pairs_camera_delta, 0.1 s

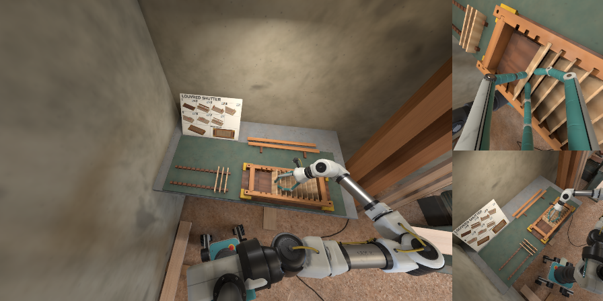R 302 187 956, -51 37 78, 85 36 39, 22, tips 0 -7 199, 19 12 200, -20 12 200. Base. Camera 999, -1 -51 -86

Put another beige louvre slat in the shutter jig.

position x=+2 y=-14 z=-26 rotation rx=-0.3 ry=+1.0 rz=-0.6 grip=+16 thumb thumb_x=+0 thumb_y=-15 thumb_z=+1 index index_x=+8 index_y=+4 index_z=+0 middle middle_x=-8 middle_y=+4 middle_z=+0 | base forward=+0 left=+0 turn_left=+0.0
